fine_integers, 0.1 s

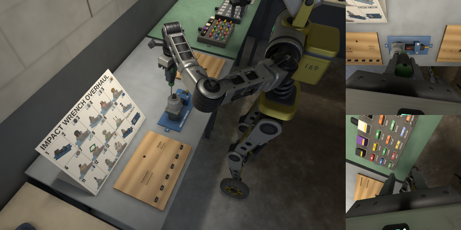R 329 -430 190, 0 0 -100, -77 -64 0, 46. L 437 264 244, 2 1 -100, -21 -98 -1, 32. Base. Camera 126 927 911, 26 -56 -79, -91 -42 0
32863,-43027,19006,28419,-13351,63,4570,43728,26404,24414,-31158,3361,-278,3155,0,0,0

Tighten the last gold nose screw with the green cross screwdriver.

32891,-43020,19008,28419,-13350,65,4570,43746,26423,24315,-31163,3438,-270,0,-1,-5,1
